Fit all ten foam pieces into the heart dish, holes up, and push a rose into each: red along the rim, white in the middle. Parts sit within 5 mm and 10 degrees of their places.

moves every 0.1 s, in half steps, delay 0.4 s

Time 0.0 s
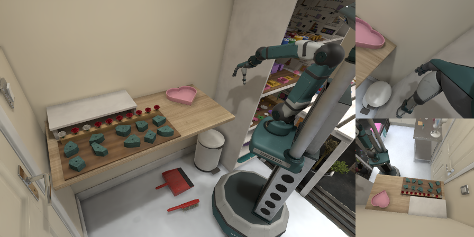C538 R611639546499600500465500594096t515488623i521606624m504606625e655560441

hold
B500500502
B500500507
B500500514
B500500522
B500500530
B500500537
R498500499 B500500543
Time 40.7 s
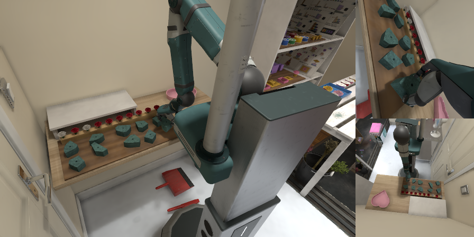C538 R494654449513596524412500548035t516512624i515581625m506544571e508515433

R508500645500522500500
R509500643500520500500
R509498643500518500500
R506498645502516501500
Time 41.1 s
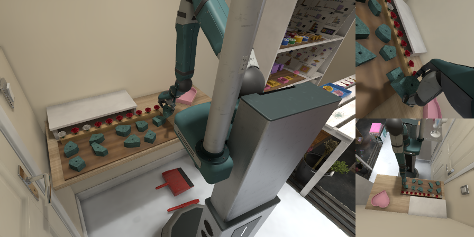C538 R494650469516596522419500559035t516513624i515581625m506544571e516510435

R507500643502514501500i500497500
R507502643502512501500
R508502641500512500500
R506504638500510500500t500503500
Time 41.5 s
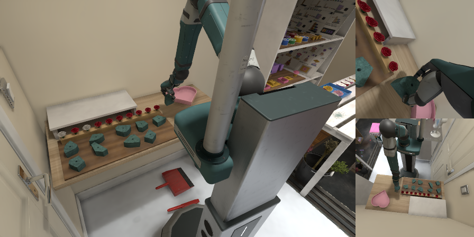C538 R496650499519596519428500570035t516513624i515581625m506544571e522515443

R507512630502508501500
R504528613502506501500
R503542589502506501500
R501546561
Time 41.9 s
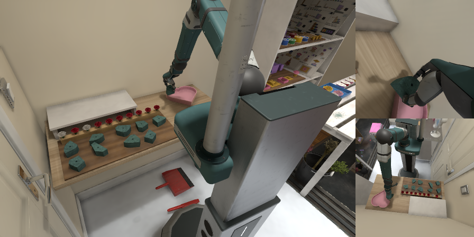C538 R497650528520597516435501576034t516513624i515580625m506544571e526524451

R501540536
R500524515
hold
R500502500502500501500
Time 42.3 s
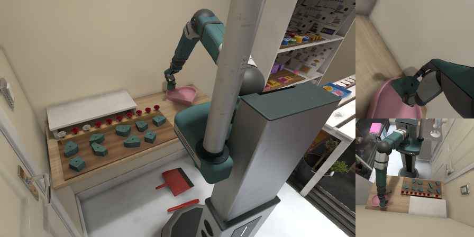C538 R498656549521597515439501579034t516513624i515580625m506544571e528540459

hold
hold
R497506497503498499500
R495512496503496497500
